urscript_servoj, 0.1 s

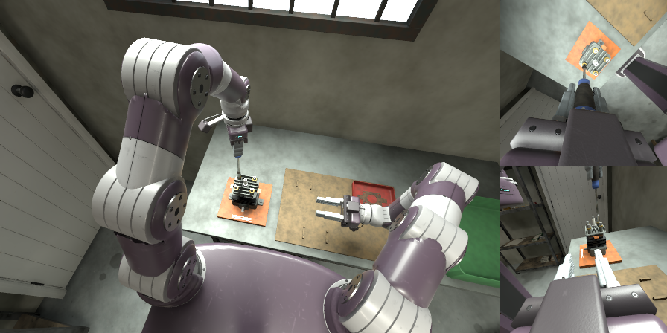R joints 31 84 3 91 -121 -87 1, 373 -152 979, 0 100 -8, 100 0 1, 40. L joints -6 19 21 96 -1 45 -58, 448 150 1132, -1 2 -100, -90 -43 0, 31. Torso joints 855. Base. Camera 11 13 1718, 54 11 -84, 21 -98 0
servoj([0.5349, 1.4682, 0.0544, 1.5822, -2.1080, -1.5108, 0.0247]) # right
rq_move(146) # right
servoj([-0.1083, 0.3305, 0.3677, 1.6789, -0.0245, 0.7802, -1.0046]) # left
rq_move(171) # left
set_torso([0.855])
set_base([0.000, 0.000, 0.0000])

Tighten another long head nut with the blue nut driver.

servoj([0.5344, 1.4684, 0.0540, 1.5815, -2.1076, -1.5112, 0.0259]) # right
servoj([-0.1082, 0.3391, 0.3666, 1.6723, -0.0236, 0.7873, -1.0799]) # left
rq_move(255) # left
set_base([0.000, 0.000, 0.0004])
